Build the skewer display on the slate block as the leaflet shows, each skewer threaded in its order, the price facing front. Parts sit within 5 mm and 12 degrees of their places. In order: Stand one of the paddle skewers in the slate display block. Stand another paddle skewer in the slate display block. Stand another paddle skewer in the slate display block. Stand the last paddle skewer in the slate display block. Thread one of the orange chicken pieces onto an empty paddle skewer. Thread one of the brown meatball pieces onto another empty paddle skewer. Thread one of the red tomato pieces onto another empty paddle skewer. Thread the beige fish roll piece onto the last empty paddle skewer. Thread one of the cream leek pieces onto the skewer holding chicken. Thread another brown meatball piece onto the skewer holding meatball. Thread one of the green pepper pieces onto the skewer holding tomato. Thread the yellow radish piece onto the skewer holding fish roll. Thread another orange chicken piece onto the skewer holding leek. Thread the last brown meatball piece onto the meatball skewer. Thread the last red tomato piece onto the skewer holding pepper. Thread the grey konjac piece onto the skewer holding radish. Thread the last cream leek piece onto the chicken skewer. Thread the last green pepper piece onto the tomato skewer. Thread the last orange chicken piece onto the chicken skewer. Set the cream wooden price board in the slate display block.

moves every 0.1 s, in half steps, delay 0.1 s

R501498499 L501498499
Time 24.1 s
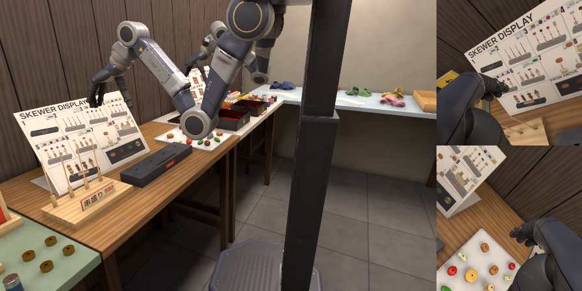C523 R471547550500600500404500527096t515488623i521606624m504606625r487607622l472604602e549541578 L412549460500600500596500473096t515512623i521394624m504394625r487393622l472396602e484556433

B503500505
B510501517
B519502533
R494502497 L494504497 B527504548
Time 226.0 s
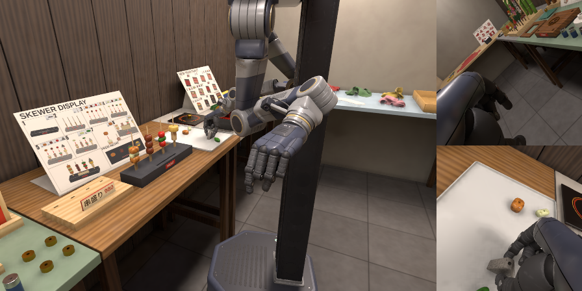C523 R487615565488597481415500553009t515529624i516563626m506543574r490540566l478539560e580547522 L516568364476594476566535566026t515481624i515425626m506456574r490459566l479461559e521562454

R500500500t500503500i500494500
Rt500504500
Rt500503499i501496498m500500499r500500499
Rt500507498i501492497m500500497r500501498l501500498
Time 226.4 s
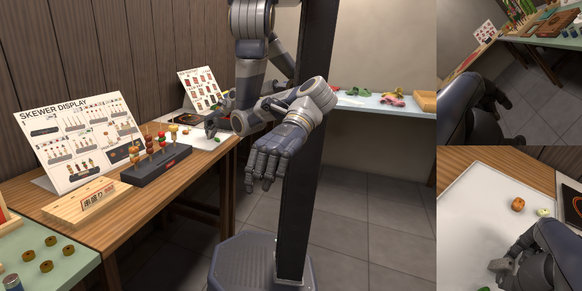C523 R487615565488597481415500553005t515531625i516559626m506543574r490540566l478539560e580548522 L516568364476594476566535566026t515481624i515425626m506456574r490459566l479461559e521562454

Rt501511496i502488495r500500497
Ri502490497m500500497r500500497l501500497
Rt501512497i502489497m500500497r500500497
Rm500500497r500500497l500500498
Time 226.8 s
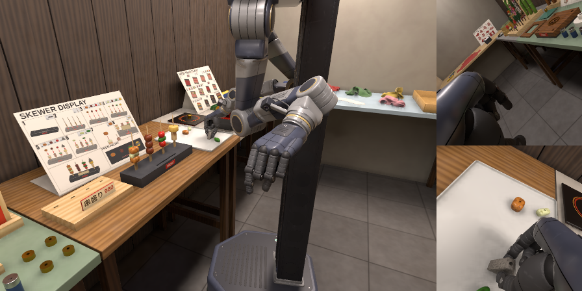C523 R487615565488597481415500553004t515532624i516558626m506544570r490540563l479539557e580548522 L516568364476594476566535566026t515481624i515425626m506456574r490459566l479461559e521562454

Rt501511497m500500497r500500497l500500498
hold
R500498500m500500497r500501497l500501498
R500488500
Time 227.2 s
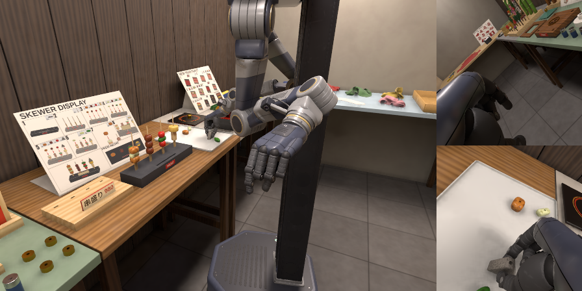C523 R487615565488597481415500553004t515532624i516558626m506544567r490540559l479540554e580548522 L516568364476594476566535566026t515481624i515425626m506456574r490459566l479461559e521562454

R500476500m500500497r500501498l500501498
R496462496
R489450489500498500500t502511497m500501498r499501498l500501498
R473444470
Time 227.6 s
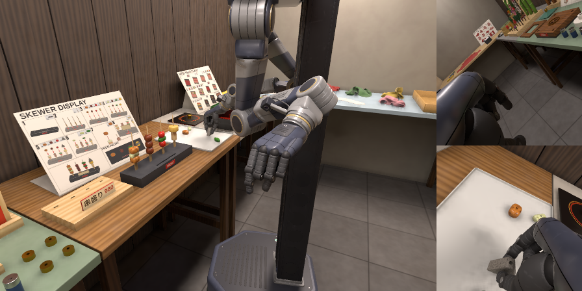C523 R486607563488597481415500552004t515532624i516558626m506544564r490541557l478541552e581547521 L516568364476594475566535566026t515481624i515425626m506456574r490459566l479461559e521562454

R461442454500498500500
R454438447500496500500m500500499r500502499
R450438446
R448438444
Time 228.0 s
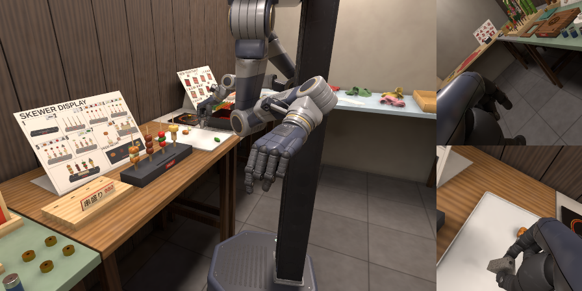C523 R478596554488597481414500551004t515532624i516558626m506545563r490543556l478542551e578548520 L516568364476594476566535566026t515481624i515425626m506456574r490459566l479461559e521562454

R450438443500496500500
R451438444
R451438444497496500500
R450438446497496500500
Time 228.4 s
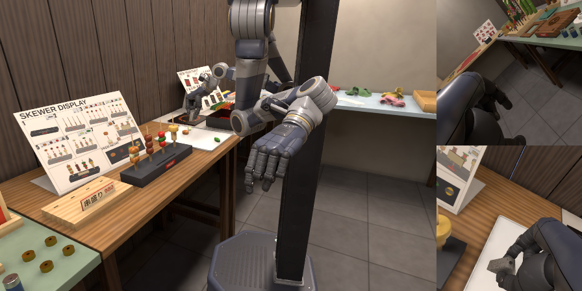C523 R465580540489597481413500549004t515532624i516558626m506545563r490543556l478542551e567556526 L516568364476594476566534566026t515481624i515425626m506456574r490459566l479461559e521562454

R450440446500496500500
R455444449500496500500
R462450456
R475464469
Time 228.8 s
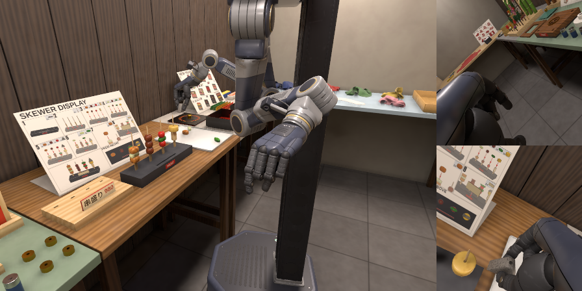C523 R455568529489597481412500547004t515532624i516558626m506545563r490543556l478542551e547563539 L516568364476594476566534566026t515481624i515425626m506456574r490459566l479461559e521562454

R485478481500498500500
R494490491
R500496497
hold
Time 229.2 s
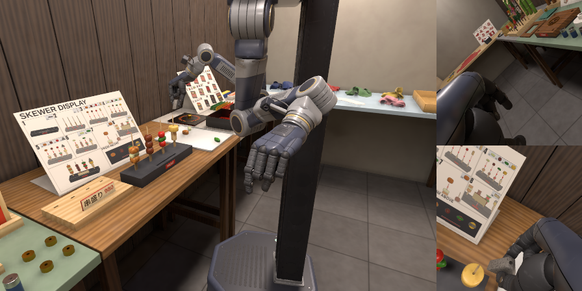C523 R453565526490598481411500546004t515532624i516558626m506545563r490543556l478542551e541564543 L516568364476594476566534566026t515481624i515425626m506456574r490459566l479461559e521562454

hold
R500500497
R496502493
R493504484501502501500
R490504479
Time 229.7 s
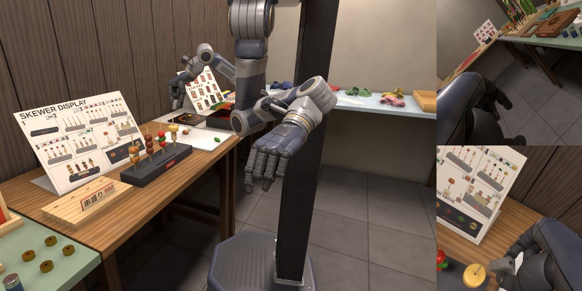C523 R452566525489598481412500547004t515532624i516558626m506545563r490543556l478542551e539564543 L516568364476594476566534566026t515481624i515425626m506456574r490459566l479461559e521562454

R489504474500502503500
R488504476501502504500
R493504482
R496502490
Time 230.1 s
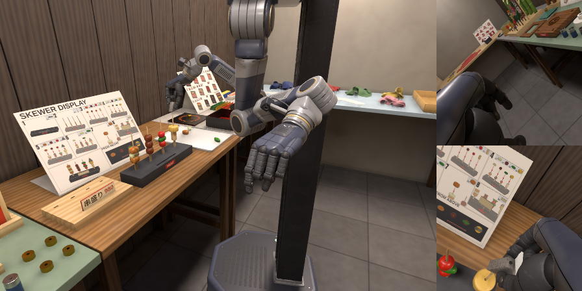C523 R449567520487598482412497548004t515532624i516558626m506545563r490543556l478542551e536564545 L516568364476594476566534566026t515481624i515425626m506456574r490459566l479461559e521562454

R499504496
R501506499
R503510500
R501510501
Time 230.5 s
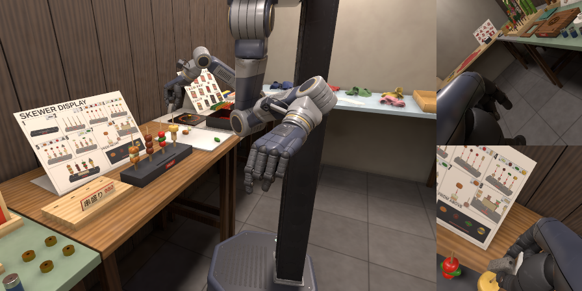C523 R449568519487597482412497548004t515532624i516558626m506545563r490543556l478542551e537564544 L516568364476594476566534566026t515481624i515425626m506456574r490459566l479461559e521562454

R501512501
R501514501t503511497
R501516501
R503518500
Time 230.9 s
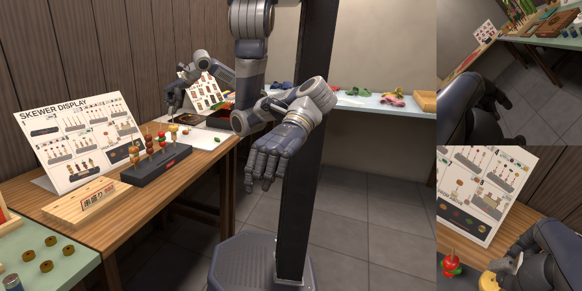C523 R449571519487597482412497548004t516532624i516558626m506545563r490543556l478542551e540564543 L516568364476594476566534566026t515481624i515425626m506456574r490459566l479461559e521562454

R503528500
R501536501
R501540501
R501540501
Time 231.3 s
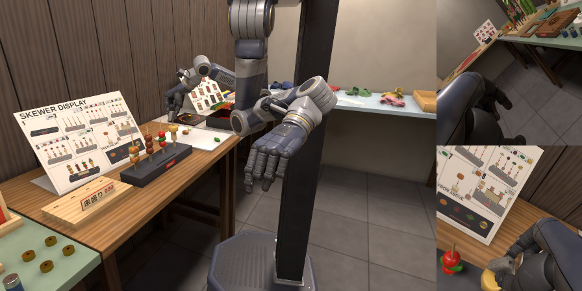C523 R449578519487598482412497548004t517532624i516558626m506545563r490543556l478542551e545563541 L516568364476594476566534566026t515481624i515425626m506456574r490459566l479461559e521562454

R503526500
Rt500508498i501491497
R501500501t500503499i500497499
Rt500499500i500501500
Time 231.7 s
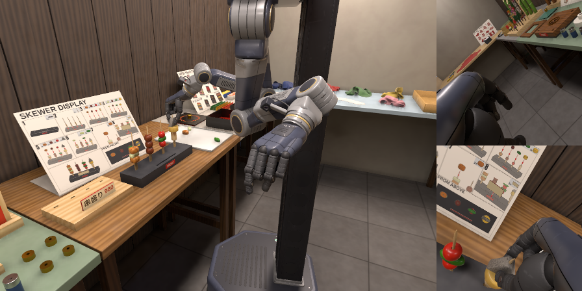C523 R449582519487597482412497548005t517532624i516558626m506545563r490543556l478542551e548563540 L516568364476594476566534566026t515481624i515425626m506456574r490459566l479461559e521562454

Rt500498500i500502500
Rt500497500i500503500
Rt501496500i500504500
Rt499495500i499508500m500499505r500498504l501498502
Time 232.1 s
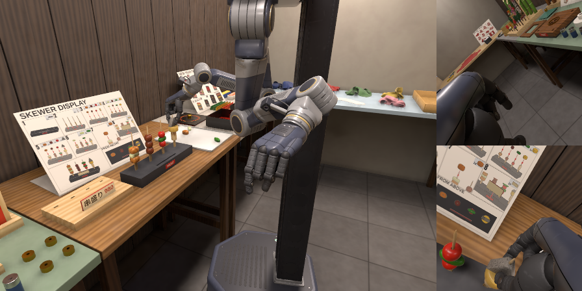C523 R449582519487597482412497548009t517529624i516561626m506545563r490543556l478542551e548563540 L516568364476594476566534566026t515481624i515425626m506456574r490459566l479461559e521562454

Rt499498500m500499504l501497503
Ri499503499m500499508r500498507l500498505
Rt499500500m500500505r500500504
Rt499500500m500500505r500500502l500500502
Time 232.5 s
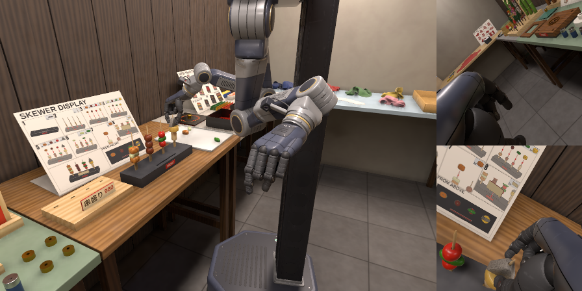C523 R449582519487597482412497548015t516526624i515568626m506543568r490541560l479539555e548563540 L516568364476594476566534566026t515481624i515425626m506456574r490459566l479461559e521562454

Rr500500502l501500502
Rm500500502
Rm500500502r500500502l501500502
Rr500500502l500500502
hold
Rr500499501
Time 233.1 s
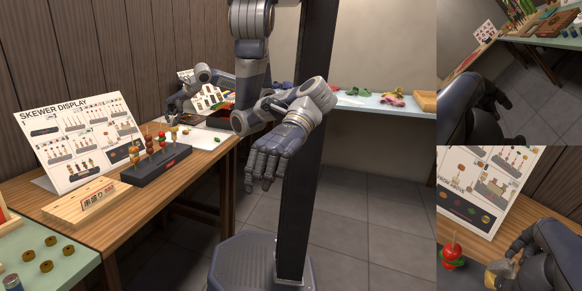C523 R449582519487597482412497548015t515526624i515568625m507543574r490540566l478539560e548563540 L516568364476594476566534566026t515481624i515425626m506456574r490459566l479461559e521562454

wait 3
R503486503
R504470504
R506452506
R506442509t500498500i500502500
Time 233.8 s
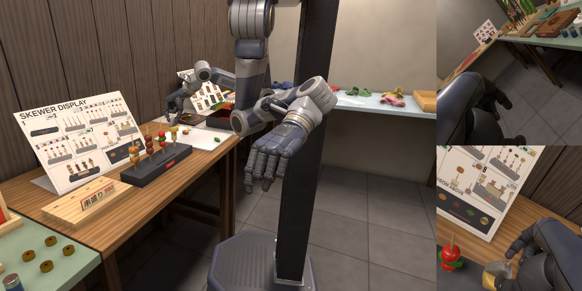C523 R449578520487597482412497548015t515526624i515568625m507543574r490540566l478539560e545564541 L516568364476594476566534566026t515481624i515425626m506456574r490459566l479461559e521562454

R505456526501496499500
R507482547501488499500t500499500
R512512572501482499500
R515532589501476499500
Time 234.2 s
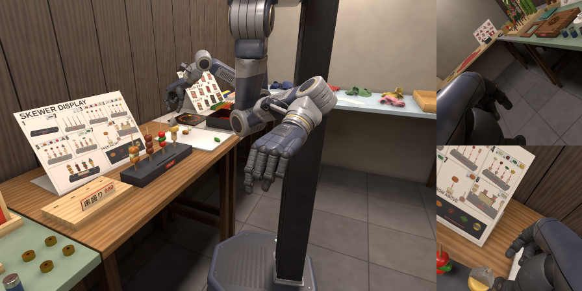C523 R450571527489598482409497542017t515524624i515569625m507543574r490540566l478539560e547563539 L516568364476594476566534566026t515481624i515425626m506456574r490459566l479461559e521562454

R515540598501474499500
R515542601501474501500
R515544601503474500500
R513544599503474500500
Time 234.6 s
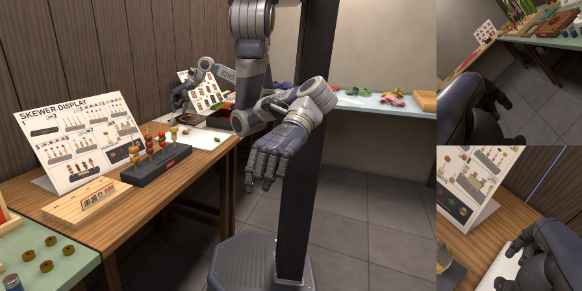C523 R454580548493598481403498525017t515524624i515569625m507543574r490540566l478539560e550562533 L516568364476594476566534566026t515481624i515425626m506456574r490459566l479461559e521562454

R513542599501472499500
R515542601501472499500
R513542599503474500500
R515542598503474500500
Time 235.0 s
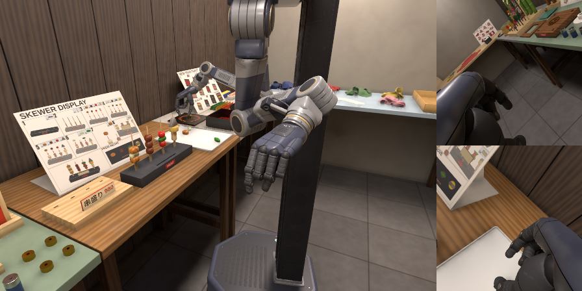C523 R457590570498598481400499504017t515524624i515569625m507543574r490540566l478539560e540564538 L516568364476594476566534566026t515481624i515425626m506456574r490459566l479461559e521562454

R515542598503472497500
R513540596503474497500
R512540584503478500500e464492560
R511540562503482500500
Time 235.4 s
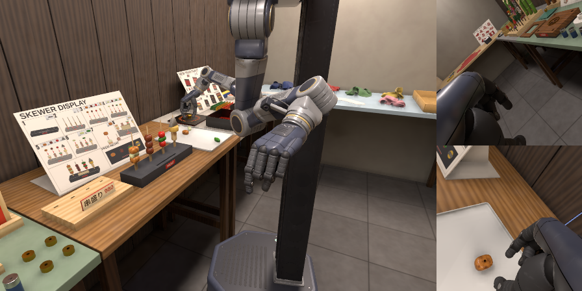C523 R459599591502598482401500485017t515524624i515569625m507543574r490540566l478539560e530563551 L516568365476594476566534566026t515481624i515425626m506456574r490459566l479461559e521562454

R508536534
R503528511
R503516500
hold
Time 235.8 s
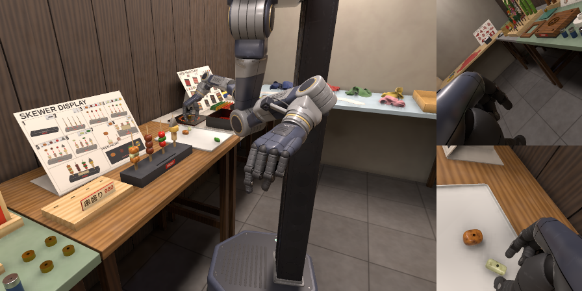C523 R461607598504598483402500479017t515524624i515569625m507543574r490540566l478539560e528562555 L516568365476594475566535566026t515481624i515425626m506456574r490459566l479461559e521562454

hold
hold
R501500499500498500500
hold
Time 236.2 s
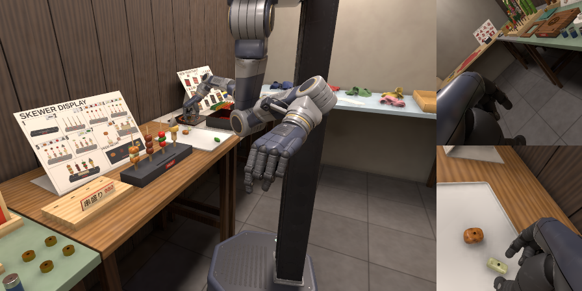C523 R461607598504598483402500478017t515524624i515569625m507543574r490540566l478539560e528562555 L516568365476594475566535566026t515481624i515425626m506456574r490459566l479461559e521562454

R497504497
R492514497
R487524496
R489532494
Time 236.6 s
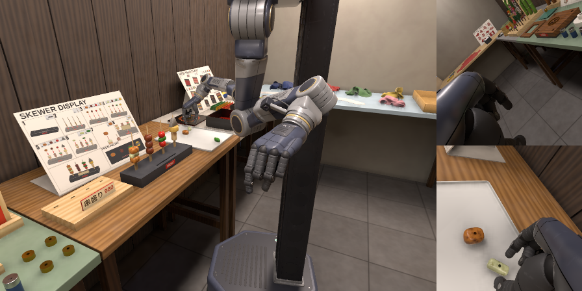C523 R459609598504598483402500478017t515524624i515569625m507543574r490540566l478539560e528562555 L516568365476594475566534566026t515481624i515425626m506456574r490459566l479461559e521562454

R493534496t500505500i500496500
R497530497
R500520500t500505500i500496500
Rt500504500i500496500
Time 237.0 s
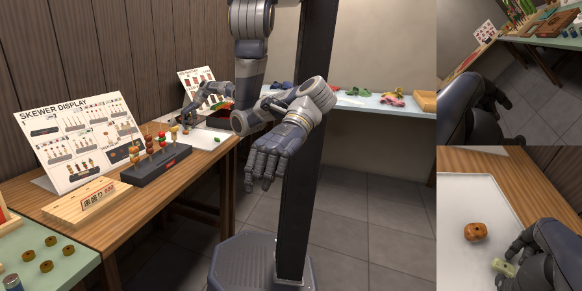C523 R458617597504598483402500478011t515529624i515566625m507543574r490540566l478539560e527562555 L516568365476594475566534566026t515481624i515425626m506456574r490459566l479461559e521562454

R501500499t500504500i500496500
Rt499504500i500496500
Rt500504500i501496500
Rt500503500i500497500
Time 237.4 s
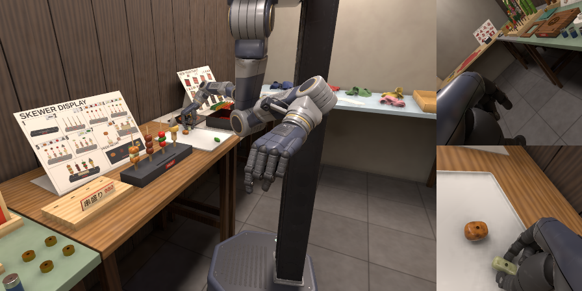C523 R458617597504598483402500478006t515532625i515562625m507543574r490540566l478539560e527562555 L516568365476594475566535566026t515481624i515425626m506456574r490459566l479461559e521562454

Rt500504499i500496499m500500499
Rt501508497i501492497m500500497r500500498l501501498
Rt501512496i502489496r500500497
Ri502490497m500500497r500500497l501500497
Rm500500497r500500497l500500497
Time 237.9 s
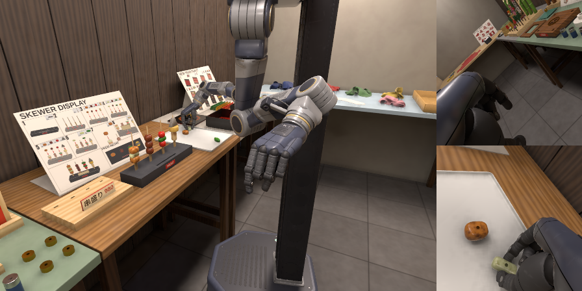C523 R458617597504598483402500478004t515533624i516560625m507543572r490540564l479540558e527562555 L516568365476594475566534566026t515481624i515425626m506456574r490459566l479461559e521562454

Rm500500497r500500497
Rm500500497r500500497l500500498
R503492500m500500497r500500497l501501498
R503482500
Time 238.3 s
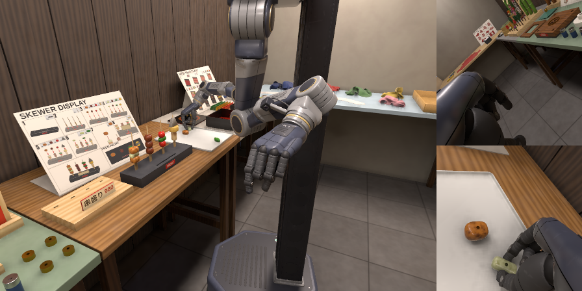C523 R458617597504598483402500478004t515534624i516561625m507544568r490540560l479540555e527562555 L516568365476594475566535566026t515481624i515425626m506456574r490459566l479461559e521562454

R500466497t501508498i500493498m500500497r500501498l500501498
R499448493500502500500t501504499i500496499
R495438477500506500500m500501499r499502500
R491434453500512500500m500501501l500500501
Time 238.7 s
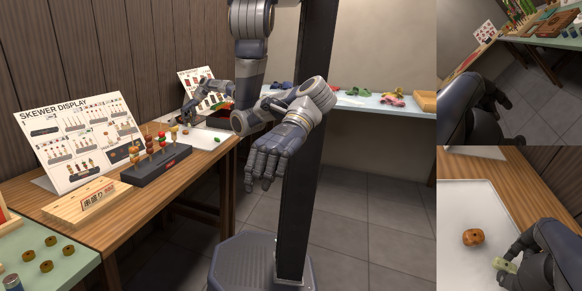C523 R457608596504599483402500480004t515533624i515561625m507544565r490541558l479541552e528562553 L516568365476594475566535566026t515481624i515425626m506456574r490459566l479461559e521562454

R485438431500514500500t501506499i501495499
R481448415500516500500t501507498i501493498
R478456409499516501500t501508498i501492498m500500499r500500499l500500499
R478460406499514501500t500509498i501491497m500500498r500501498
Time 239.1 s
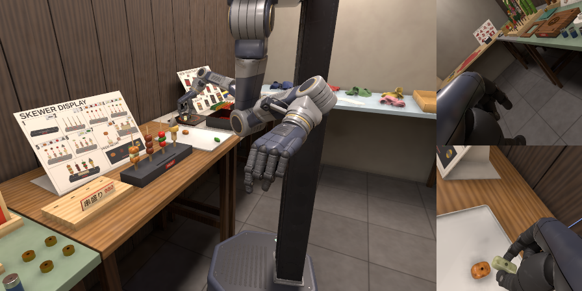C523 R454597583502599483401500489005t516534624i516562626m507545566r490542559l478541553e533564546 L516568365476594475566535566026t515481624i515425626m506456574r490459566l479461559e521562454

R477462408500514500500t501509497i502489496l500501498
R477464408500514500500t501511496m500500498r500501498
R475464406497514500500
R475464406497514500500i501490497
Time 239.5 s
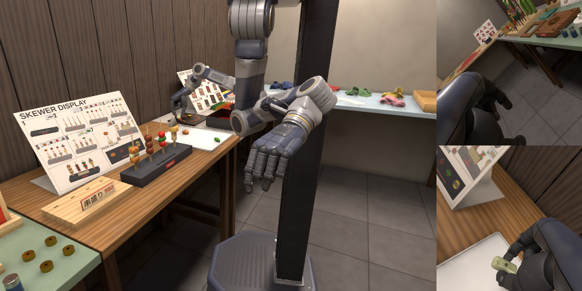C523 R448587560500599483400500501004t516534624i516561625m507545563r490543556l478542551e539564540 L516568364476594475566534566026t515481624i515425626m506456574r490459566l479461559e521562454

R475466406500514500500t501511497
R475466406500514500500
R473466406499514501500
R471466408499514501500
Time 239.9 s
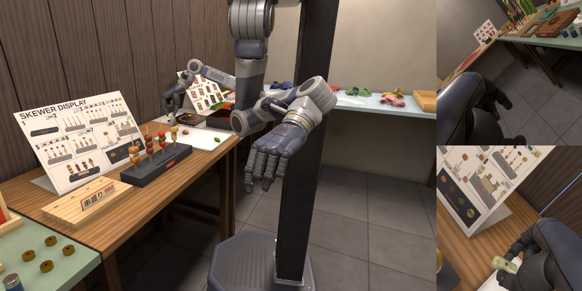C523 R442580539498599483401500512004t516534624i515561625m507544563r490543556l478542551e537564543 L516568364476594475566534566026t515481624i515425626m506456574r490459566l479461559e521562454

R471466408500516500500
R473468406500516500500
R473472406497514500500
R473474406497514500500e416482506
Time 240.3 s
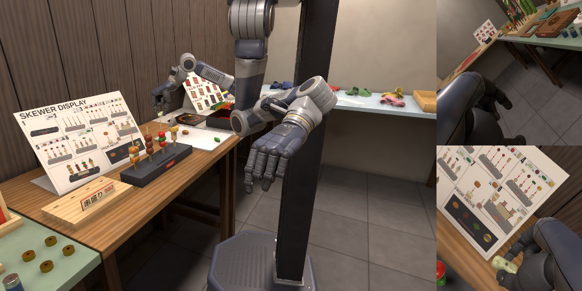C523 R436574521496599484402500522004t516534624i515561625m507544563r490543556l478542551e528563546 L516568364476594475566534566026t515481624i515425626m506456574r490459566l479461559e521562454

R476476404500516500500
R478480404500516500500
R481484401499514501500
R483488399499516501500
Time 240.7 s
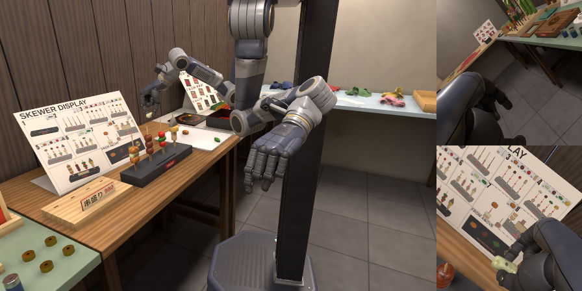C523 R429569498494599484406500534004t516534624i515561625m507544563r490543556l478542551e505557542 L516568364476594475566534566026t515481624i515425626m506456574r490459566l479461559e521562454

R487492404500514500500
R490494412500512500500
R492494429497510500500
R496494453497508500500
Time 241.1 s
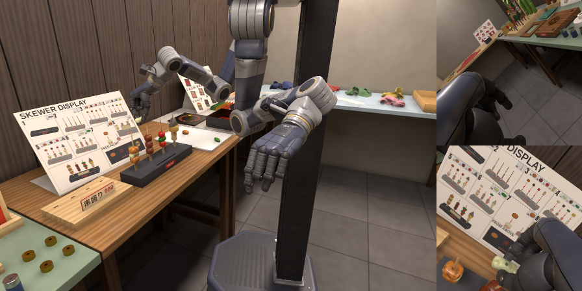C523 R426567479492599485410500543004t516534624i515561625m507544563r490543556l478542551e496551533 L516568364476594476566534566026t515481624i515425626m506456574r490459566l479461559e521562454

R500496477
R501498493t500506499i501492498
Rt500503499i501495499m499500501r500500501
R503498503500500500500t500504499m499500502r500499502l501499501
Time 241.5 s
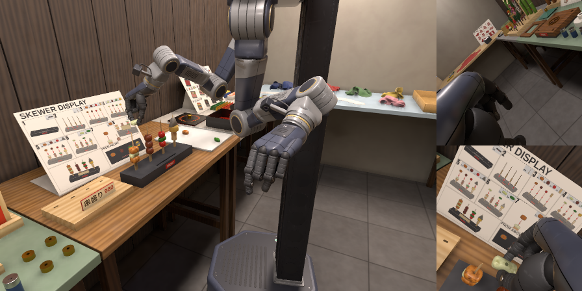C523 R425567472492598484411500546005t515533624i515561625m507544563r490543556l478542551e493548528 L516568364476594476566534566026t515481624i515425626m506456574r490459566l479461559e521562454

Rm500500503l501499502
R501498501r500499502
R500500500
R500502497
